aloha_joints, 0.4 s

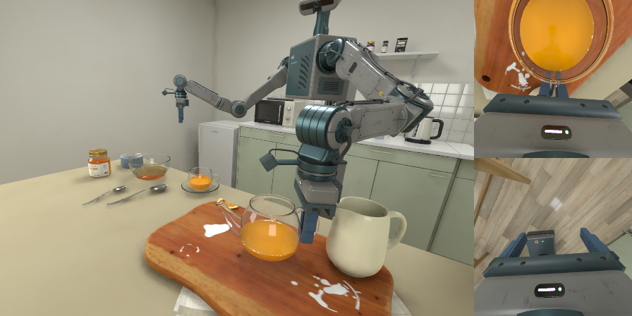R joints 48 0 68 0 -116 0, 725 -238 164, 0 0 -100, 0 -100 0, 110. L joints 10 62 63 61 -88 -39, 448 765 74, -1 -1 -100, -26 -97 1, 9. Torso joints 916. Camera 665 1103 329, -20 -94 -28, -98 19 5
[0.182, 1.087, 1.102, 1.059, -1.533, -0.673, 0.08, 0.839, 0.002, 1.181, 0.002, -2.018, -0.001, 1.00, 0.916]

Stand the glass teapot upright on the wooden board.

[0.176, 1.067, 1.074, 1.052, -1.496, -0.695, 0.00, 0.838, 0.002, 1.183, 0.002, -2.018, -0.001, 1.00, 0.916]
